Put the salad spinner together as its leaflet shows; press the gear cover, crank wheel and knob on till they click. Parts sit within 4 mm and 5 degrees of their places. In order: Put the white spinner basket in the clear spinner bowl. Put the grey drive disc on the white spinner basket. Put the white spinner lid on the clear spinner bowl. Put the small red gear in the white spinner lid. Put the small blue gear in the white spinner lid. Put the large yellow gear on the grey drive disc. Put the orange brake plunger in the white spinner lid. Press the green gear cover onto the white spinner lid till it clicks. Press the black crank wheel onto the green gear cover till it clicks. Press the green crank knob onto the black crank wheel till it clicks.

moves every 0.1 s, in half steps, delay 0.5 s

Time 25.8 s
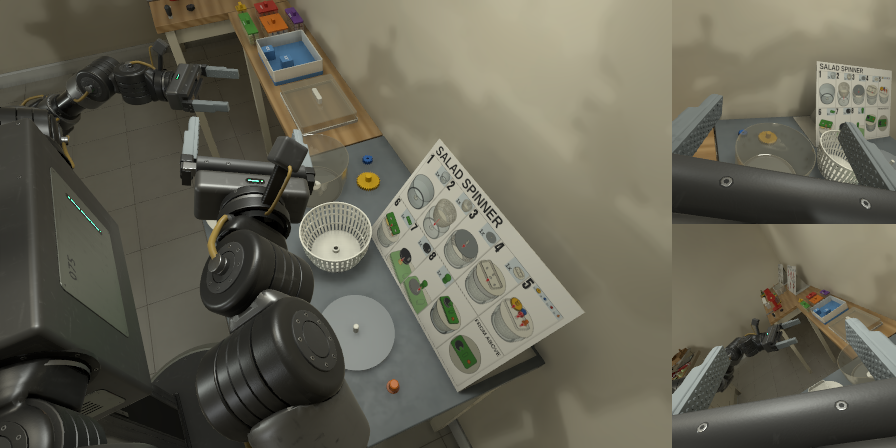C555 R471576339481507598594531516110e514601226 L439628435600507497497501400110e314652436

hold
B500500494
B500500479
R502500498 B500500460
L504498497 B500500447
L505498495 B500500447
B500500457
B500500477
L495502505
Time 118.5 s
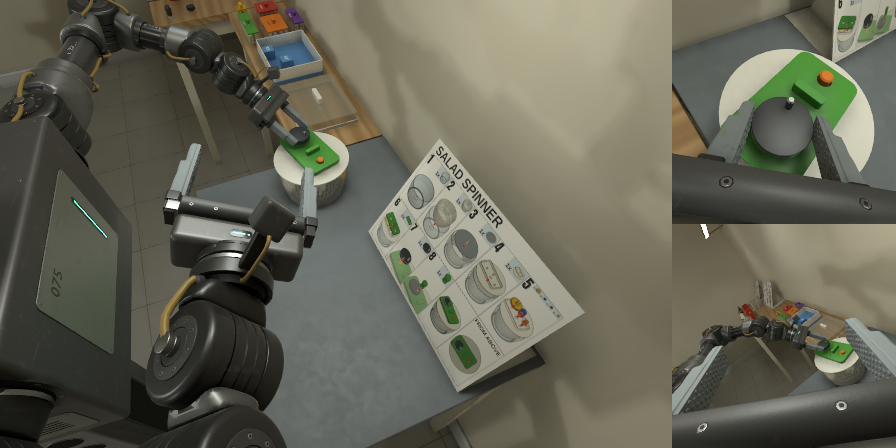C555 R475574323498507600595531500110e499599203 L474665437573560469460500408055e363605465

L504514499
L504520497
L506526497
hold
L504526497499500504500
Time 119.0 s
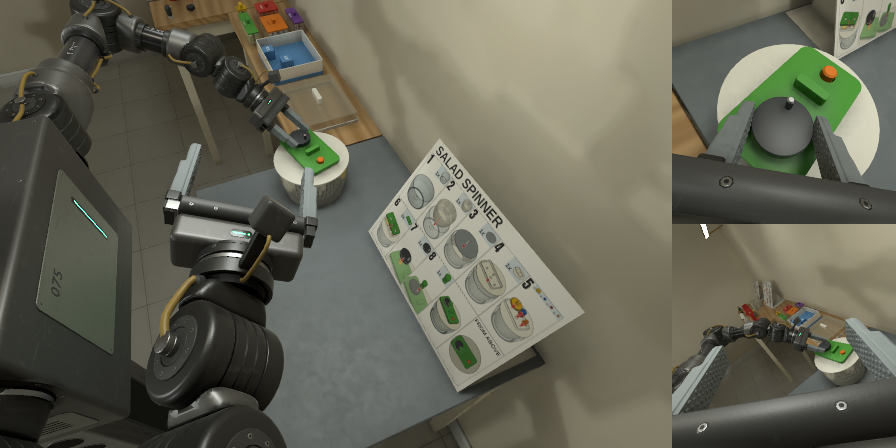C555 R475574323498507600595531500110e499599203 L474667437573560469461500408055e363606465

hold
hold
L500512500
L496500501
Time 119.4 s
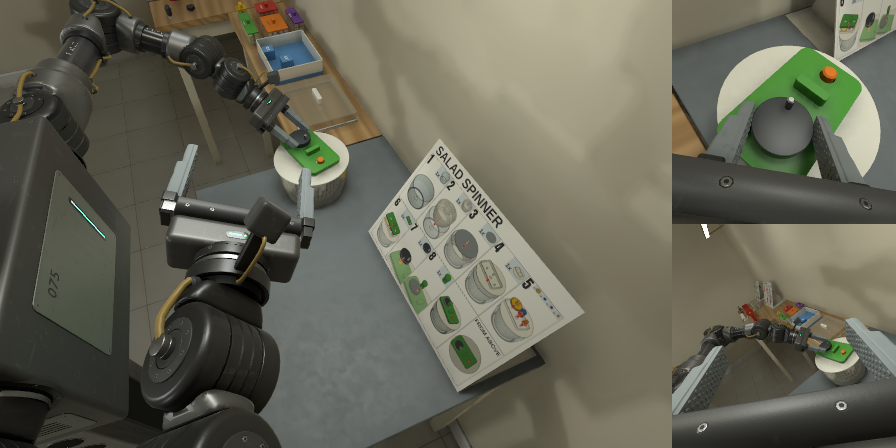C555 R475574322498507600595531500110e499599203 L474667437575559469461501408055e364606465

L496490501
L496484501
L498484500
hold
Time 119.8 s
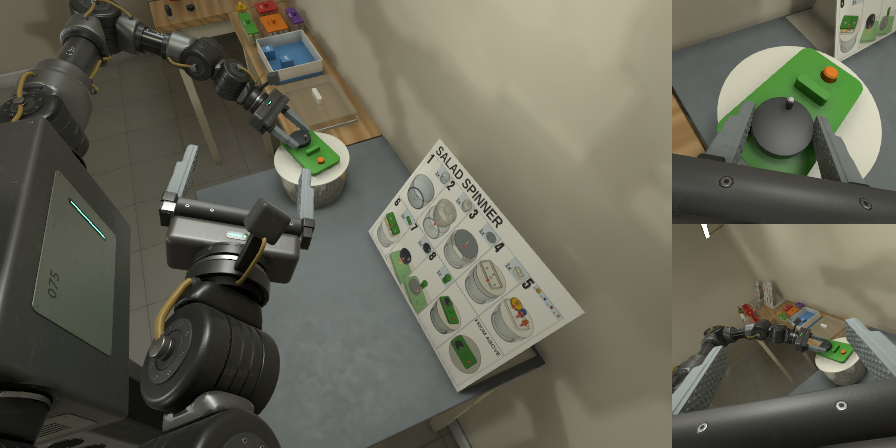C555 R475574322498507600595531500110e499599203 L475667437575558469461501408055e364606465

hold
hold
L500502500
L500506500
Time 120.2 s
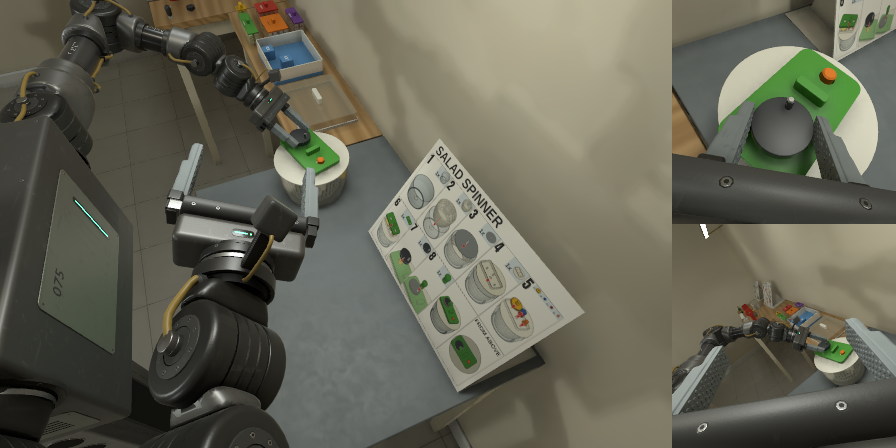C555 R476574323498507600595531500110e499599203 L474666437573560468461500408055e363606465

L500508498
L500508498500500500515
hold
L498504500
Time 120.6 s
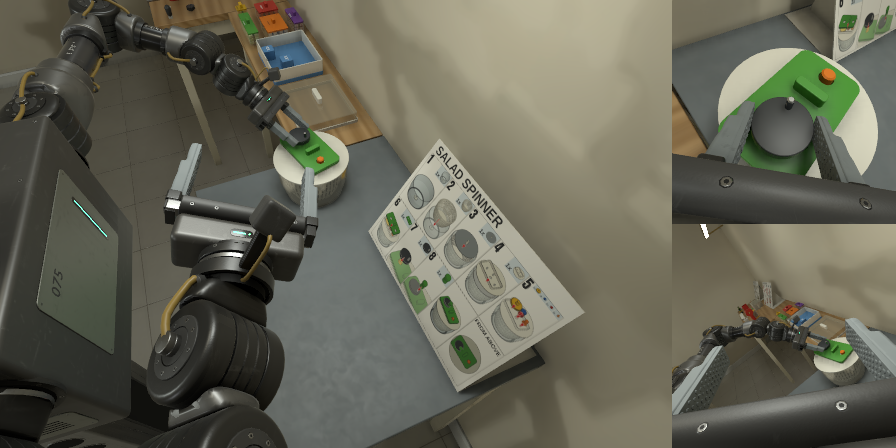C555 R475574323498507600595531500110e499598203 L474665437573560469461500408055e363605465

hold
hold
L500500500
hold
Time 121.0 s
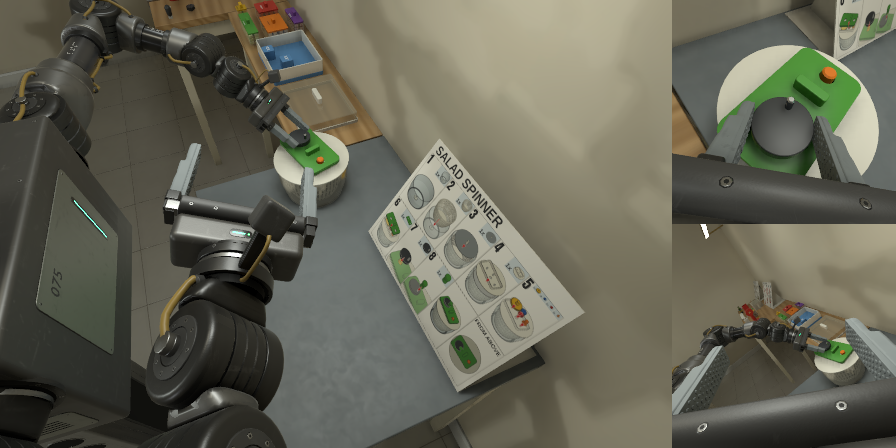C555 R475574323498507600595531500110e499598203 L474667437573560469461500408056e363606465

hold
L500470498
L500442490500502500500
L495442452500514500500
L490466408500528500480
Re498500500 L491492380500536500500e536490505
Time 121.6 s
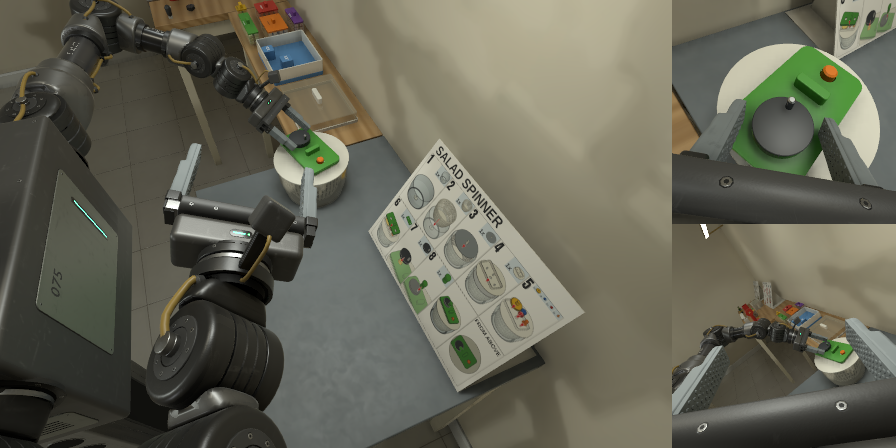C555 R475574323498507600595531500110e499599203 L474667437573560469461500408070e363606465

L490514374500538502500
L488524376500538500500
L485532379500536500500
L485532379500536500500
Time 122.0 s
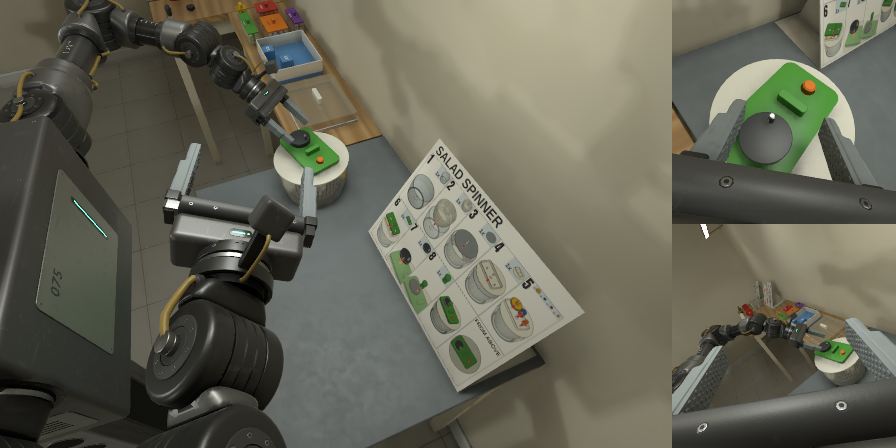C555 R475574323498507600595531500110e499599203 L473658431572560464455500410070e362605465

L485534381500536502500e587504499
L486534378500538500500
L487536380500538500500
L485536381500536500500
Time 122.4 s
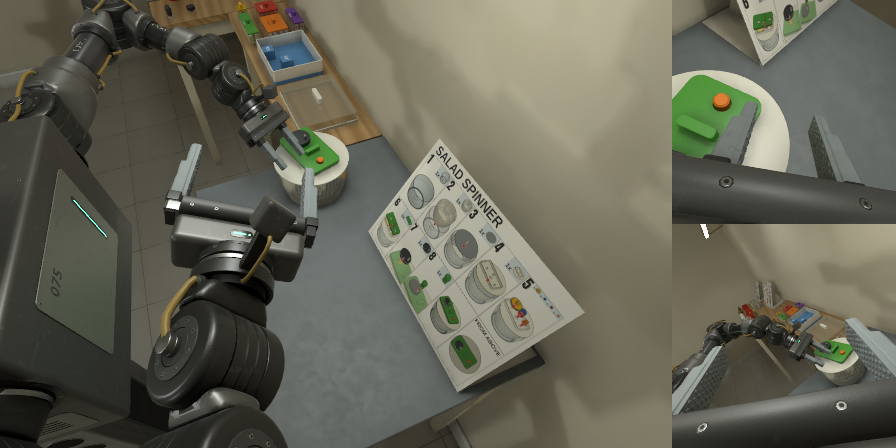C555 R475574323498507600595531500110e499598203 L471661406560560448434500425050e371603466

L485536383500536500500
L483536383500536500500e617522461
L485538383500536500500
L485538383500536500500
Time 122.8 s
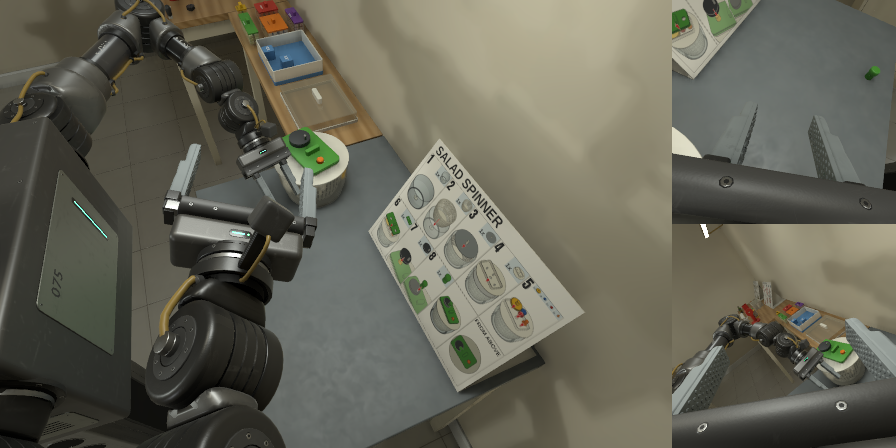C555 R475574323498507600595531500110e499599203 L468668382545561434417500444050e388605466

L484538385500536500500
L484538385500536500500
L482536387500536500500
L485534391500534500500e598526408
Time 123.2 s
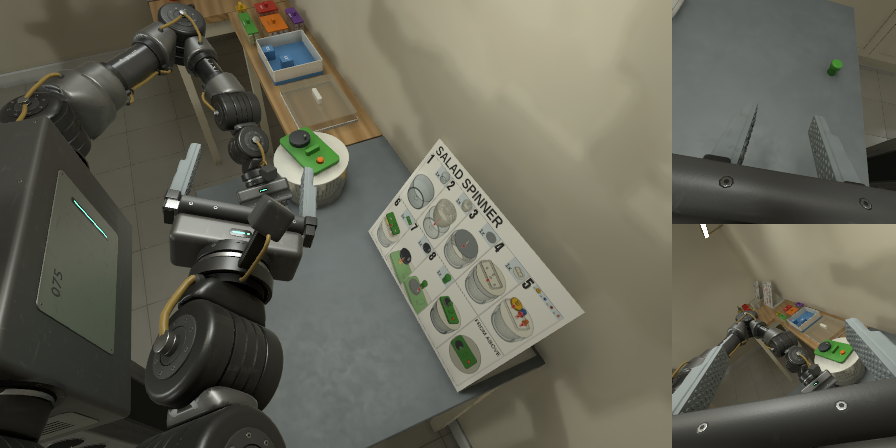C555 R475574323498507600595531500110e499599203 L465675359527561426406500466050e410610460

L486532399502532500500
L492524426502522500500
L493514454500514500500
L494506481
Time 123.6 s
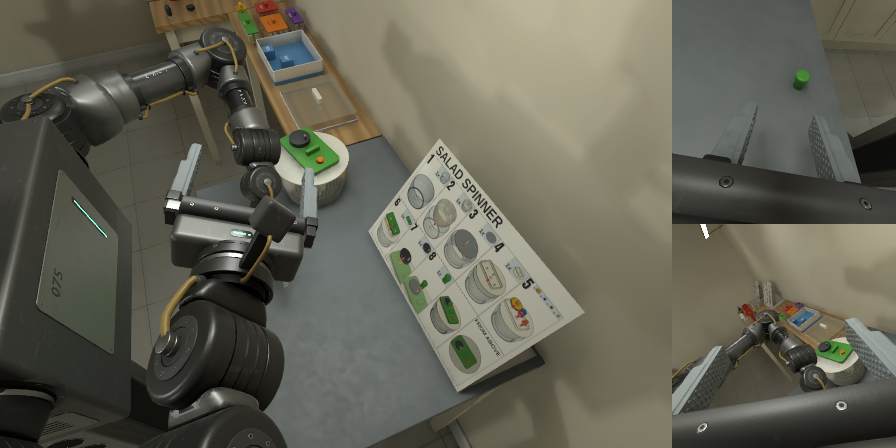C555 R475574323498507600595531500110e499599203 L462683335507561421400500491050e433617447

L497502496500502500500
hold
hold
hold
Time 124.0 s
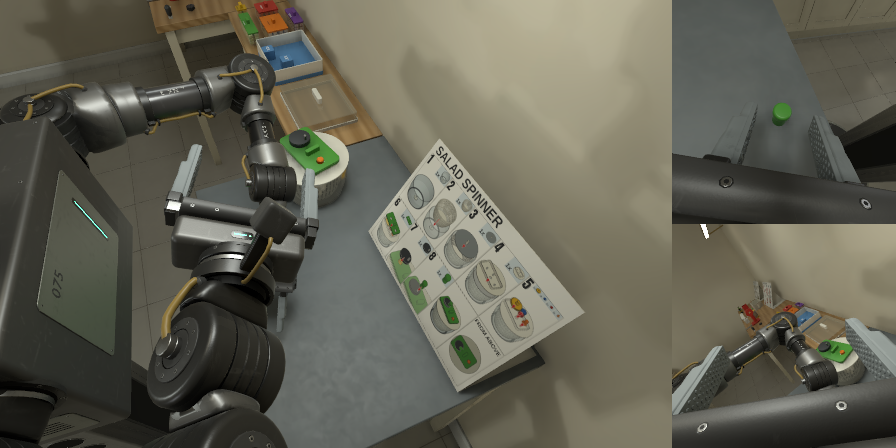C555 R476574322498507600595531500110e499599203 L460689317492562422401500510050e450622429

L497510486500500500494
L497520474500500500490
L497530472
L500532480
